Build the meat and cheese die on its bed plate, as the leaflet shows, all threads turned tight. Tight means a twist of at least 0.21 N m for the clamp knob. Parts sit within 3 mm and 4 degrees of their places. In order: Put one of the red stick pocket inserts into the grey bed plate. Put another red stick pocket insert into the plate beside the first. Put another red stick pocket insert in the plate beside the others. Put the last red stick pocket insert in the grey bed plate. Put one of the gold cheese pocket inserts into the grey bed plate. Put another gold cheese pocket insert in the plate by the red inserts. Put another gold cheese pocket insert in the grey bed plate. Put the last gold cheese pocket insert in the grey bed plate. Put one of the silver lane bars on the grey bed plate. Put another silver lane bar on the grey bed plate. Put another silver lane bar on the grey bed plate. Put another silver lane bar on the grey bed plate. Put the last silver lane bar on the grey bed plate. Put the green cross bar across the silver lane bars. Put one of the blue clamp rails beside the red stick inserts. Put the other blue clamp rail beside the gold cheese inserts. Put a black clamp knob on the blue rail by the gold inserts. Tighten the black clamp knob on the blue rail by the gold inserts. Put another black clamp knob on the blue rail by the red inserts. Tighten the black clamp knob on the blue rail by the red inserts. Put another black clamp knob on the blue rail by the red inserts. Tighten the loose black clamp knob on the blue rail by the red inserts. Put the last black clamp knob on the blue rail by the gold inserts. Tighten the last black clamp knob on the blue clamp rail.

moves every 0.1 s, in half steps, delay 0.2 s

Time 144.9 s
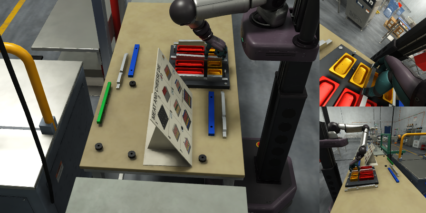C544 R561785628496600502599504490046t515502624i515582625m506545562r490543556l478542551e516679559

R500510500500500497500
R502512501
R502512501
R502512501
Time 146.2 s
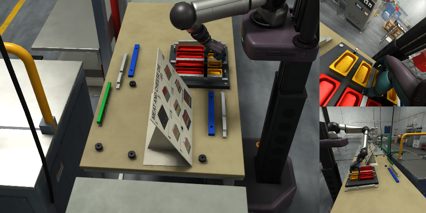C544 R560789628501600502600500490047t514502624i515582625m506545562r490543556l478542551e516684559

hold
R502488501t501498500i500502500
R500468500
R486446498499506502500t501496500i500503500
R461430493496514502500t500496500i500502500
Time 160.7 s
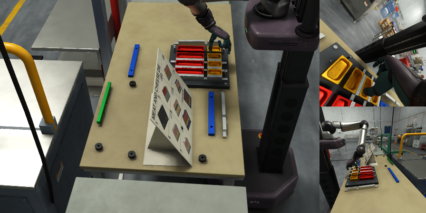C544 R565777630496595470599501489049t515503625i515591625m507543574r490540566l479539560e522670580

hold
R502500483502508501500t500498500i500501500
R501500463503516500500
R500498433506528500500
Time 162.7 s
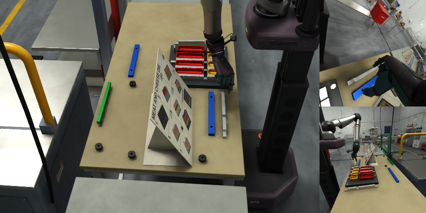C544 R561777565490599496548501412051t515502625i515592625m507543574r490540566l479539560e540647551

R495498391499546492500e538476469
R495498391499548492500
R493500393499546492500
R495518403499542492500
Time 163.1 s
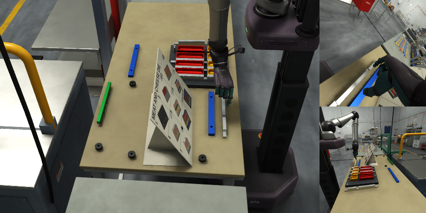C544 R560777546494600499522501403051t515502625i515592625m507543574r490540566l479539560e546642547

R495536415500536494500
R498550445500526497500
R501548472
R501534493
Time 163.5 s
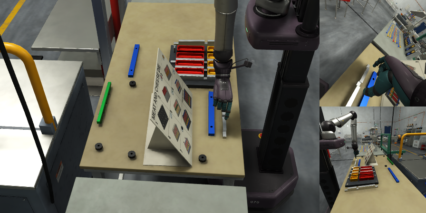C544 R559779529499600501497501400051t515502625i515592625m507543574r490540566l479539560e551642542

hold
hold
hold
hold
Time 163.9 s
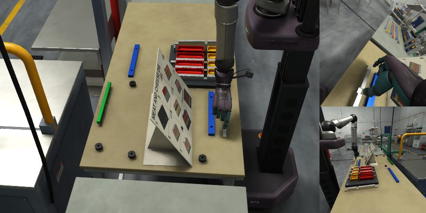C544 R558786525500600501491501400051t515502625i515592625m507543574r490540566l479539560e551648538

R504516501498500499500
R507532501e498540487
R507544501
R504540501
R503526503
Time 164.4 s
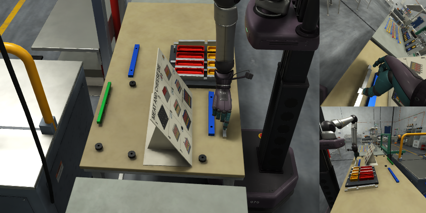C544 R559789525500600500491500400051t515502625i515592625m507543574r490540566l479539560e550651538

R503512503
hold
Rt500498500i500496500
hold
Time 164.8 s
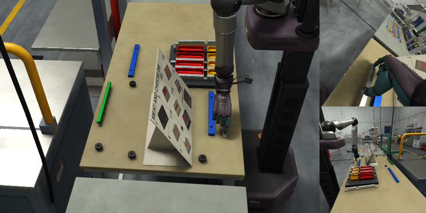C544 R559794525500600500491500400050t515502625i515592625m507543574r490540566l479539560e550657536

Ri500496500
Ri500495500
hold
Ri500495500
Rt500504500
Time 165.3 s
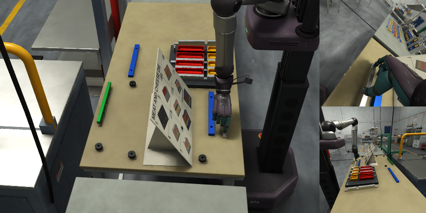C544 R559794525500600500491500400048t515502625i515586625m507543574r490540566l479539560e550657536

Rt500516500i501486499m500500498r500500498l500500498
Rt501528499i502476497m500500497r500500497
Rt502530498i503472495m500500497l501500497
R502496501t502531497i503470494m500500497r500500497
R502476501m500500497r500500497l501501497
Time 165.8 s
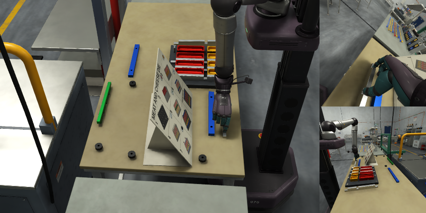C544 R559794525500600500491500400045t515503625i515583625m507543572r490540564l479539558e550657536

R502450501m500500497
R502414504499498502500m500500497r500500497l500500498
R497392513500494500500m500500497l500500498
R483396541500482500500t501530497m500500497r500501497l500500498e504392559
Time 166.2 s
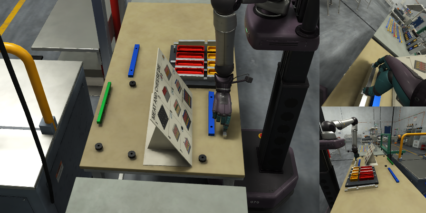C544 R559791525500600500491500400045t516504625i515583625m507543569r490540561l479540555e550654537

R466422572503470500500
R455456599503460500500m500501497l500501498
R452480612503454500500
R459494619503450500500r499501499
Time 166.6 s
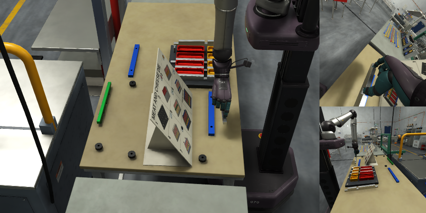C544 R557775530500600499499499400045t516504625i515583625m507544565r490541558l479540553e551637546

R472498622503450500500e463512545
R490500627503450500500e468518536
R503498630503450500500r500502499l500501499e471522533
R514498635503450500500e471524533
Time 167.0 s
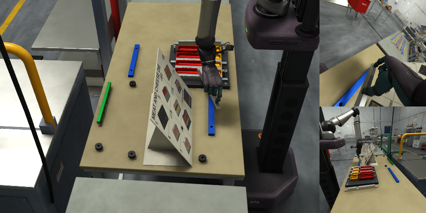C544 R549773549500600499527499404045t516504625i515583625m507545563r490541557l478541551e542636557

R521498636503450500500e472526529
R526498637502450501500e472528529
R526498637502450501500
R526498637502450501500
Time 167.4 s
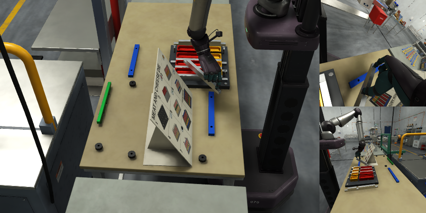C544 R550773572500600499554500416045t516504625i515583625m507545563r490543556l478542550e537639563

R526498637503452500500
R526500637503452500500
R526500637503450500500
R524500636502450501500
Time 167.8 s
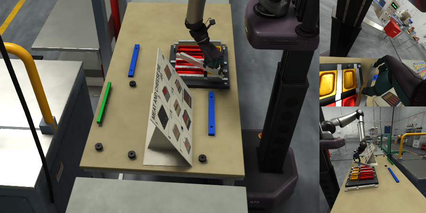C544 R554773595500600499576500435045t516504625i515583625m507545563r490543556l478542550e532644570

R526498637503450503500
R524498636503450503500
R524500633503452503500
R522508620502456501500
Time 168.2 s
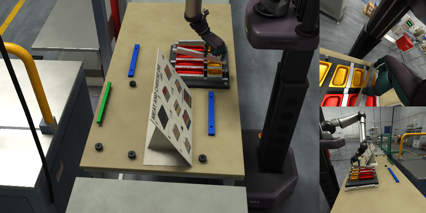C544 R558773618500600499591500459045t516504625i515583625m507545563r490543556l478542550e527650577

R519520599502464501500t500530497
R513530567502476501500
R507536538502486501500
R502528515
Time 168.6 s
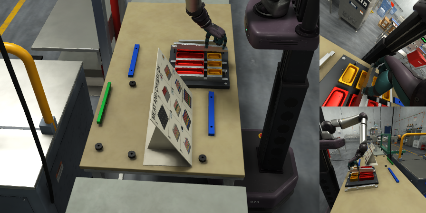C544 R561774639500600499599500484045t516504625i515583625m507545563r490543556l478542550e524655585

hold
hold
R503498500502500504500
hold
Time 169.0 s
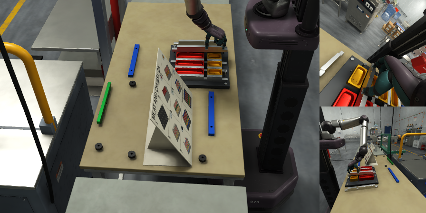C544 R562779644501600499600499490045t515504625i515583625m507545563r490543556l478542550e522661588

hold
hold
R500500500500500506500
R500502500498500511500
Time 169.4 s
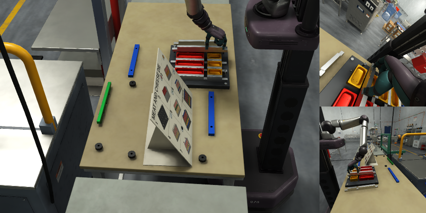C544 R562779644500600500600500490045t515504625i515583625m507545563r490543556l478542550e522660588

R502506501498502514500
R503508503499502513500
R504510501
R503510500500500506500
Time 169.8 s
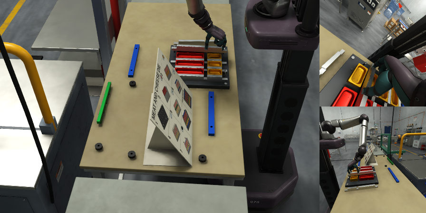C544 R562780644494600499599505490045t514504625i515583625m507545563r490543556l478542550e522659590

R503510500
R502510501
R502510501500500500500
R502512501
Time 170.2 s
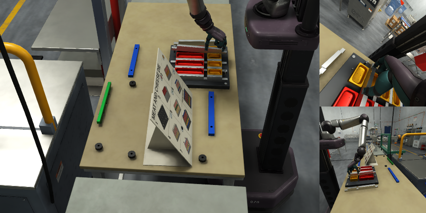C544 R562782644492600499599508489045t515504625i515583625m507545563r490543556l478542550e522659592

R500510500500500497500
R500510500498500496500
R499508502498500496500
R500508500498500496500
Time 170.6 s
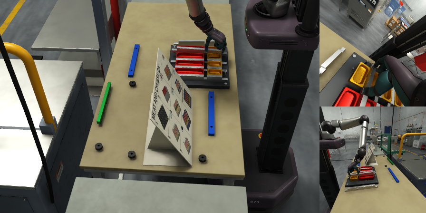C544 R562785644494600499599506489045t514504625i515583625m507545563r490543556l478542550e522661592

R499510502
R500512500501500498500
R502512501
R500512500
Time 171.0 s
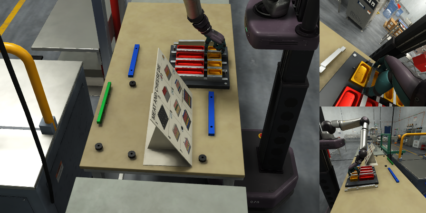C544 R561787644497600499599503489045t514504625i515583625m507545563r490543556l478542550e521665592

R500510500t502530497
hold
hold
R502498501
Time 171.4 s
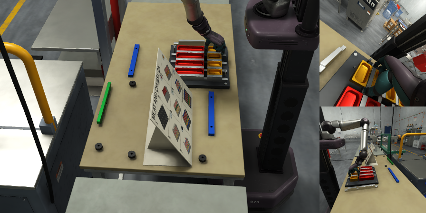C544 R561789644498600499599502489045t515504625i515583625m507545563r490543556l478542550e521667591

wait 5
R503500500500500500500t502520500i502481498
Rt500505500i500495500
Rt500499500i500502500
Rt500497500i500503500
Rt500498500
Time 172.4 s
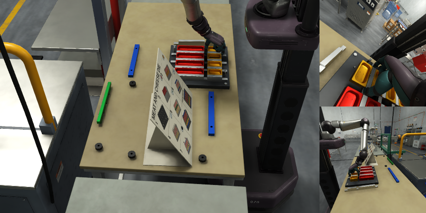C544 R561789644499600499599501489046t515503625i515583625m507545563r490543556l478542550e521668591

hold
R502494501499500502500
R502476501
R501456508t500498500i500502500
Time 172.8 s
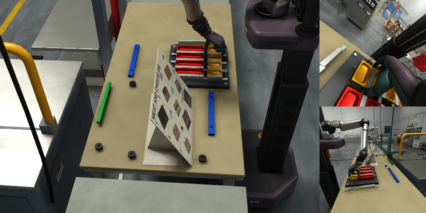C544 R562789644498600499599502489049t515501625i515586625m507545563r490543556l478542550e521667591

R505436528500498500500t500497500
R509434556t499500500i500506500m500499504r500499502l500499501
R511452587501496498500t500503500m500499507r500498506l501498505
R514474611m500499508r500499504l500498504
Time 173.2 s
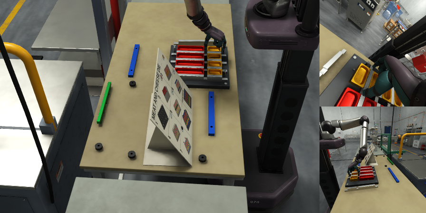C544 R562781646498600499599502490053t515498625i515588625m507544563r490543556l478542550e522663591

R515492622501496498500m500500506r500497504l501498506
R516506621501496498500m500500504r500498504
R514528605501496498500m500500503l501500504
R511546579l500500502
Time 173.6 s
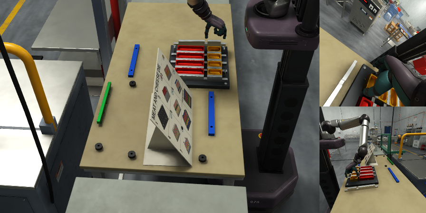C544 R564777664499600499600501492051t515502625i515592625m507543572r490540561l478539556e521662601

R507550546501498498500r500500502
R504544522l500500501
Rr500501501
R503512500r500501501
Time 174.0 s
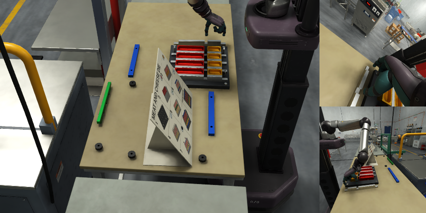C544 R565784677500600499600500493051t515502625i515592625m507543574r490539565l478539559e522671613

hold
R501500498
hold
hold
R501512498
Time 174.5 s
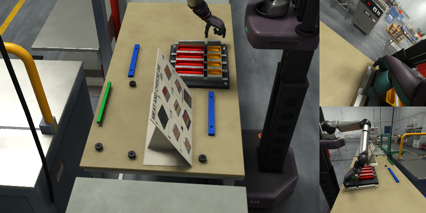C544 R565786678500600500600500494051t515502625i515592625m507543574r490540566l478539560e522674615

R501528498
R501542498
R500544500
R502534501
hold
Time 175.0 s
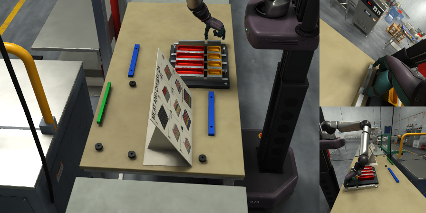C544 R565790677500600500600500494051t515502625i515592625m507543574r490540566l478539560e522677615

hold
R501500498t500498500i500497500
Ri500495500
Ri500495500
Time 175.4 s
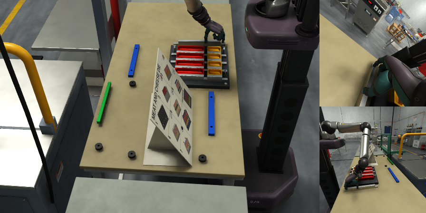C544 R565794678500600500600500494050t515502625i515592625m507543574r490540566l478539560e522680616

Ri500495500
Rt500498500i500495500
Ri500495500
Ri500495500
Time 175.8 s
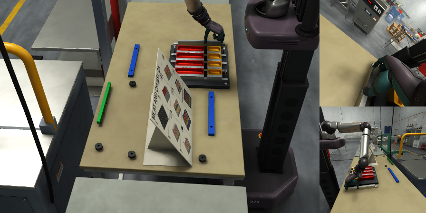C544 R565794677500600500600500494049t515501625i515586625m507543574r490540566l478539560e522680616

Rt500507500i500494500
Rt500519500i501484498m500500497r500500497l501500498
Rt501531499i502474496
Rt501530499i503472495m500500497r500500497l501500497
R503482500t501532497i503471494m500500497r500500497l501500497
